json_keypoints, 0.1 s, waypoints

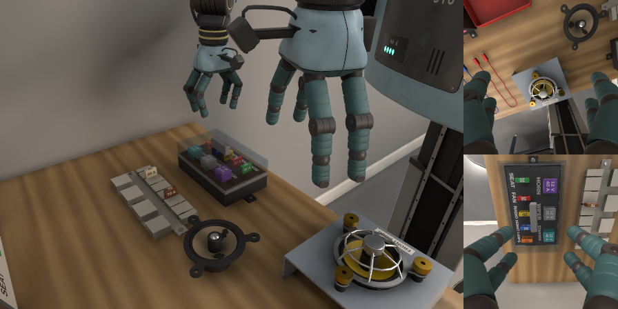R 409 -221 1040, 2 1 -100, 91 40 2, 60, tips 19 -39 131, 19 38 131, -19 38 131, -19 -38 131. L 377 165 1156, 0 0 -100, 0 -100 0, 112, tips 19 66 131, 19 -66 131, -19 -66 131, -19 66 131. Base. Camera 536 451 1328, -21 -83 -52, -97 24 1
{"right": {"points": [406.8, -221.5, 1160.2, 372.3, -236.9, 1039.5, 445.5, -204.6, 1041.0], "thumb": [18.7, -38.5, 130.7], "index": [18.6, 37.7, 131.3], "middle": [-18.6, 37.6, 131.2], "ring": [-18.6, -38.4, 131.0]}, "left": {"points": [377.1, 164.8, 1276.1, 376.9, 99.0, 1156.1, 376.8, 230.7, 1156.1], "thumb": [18.6, 66.1, 131.0], "index": [18.6, -66.1, 131.1], "middle": [-18.6, -66.1, 131.1], "ring": [-18.6, 66.1, 131.0]}, "base": [0.0, 0.0, 0.000]}

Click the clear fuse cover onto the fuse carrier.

{"done": true}
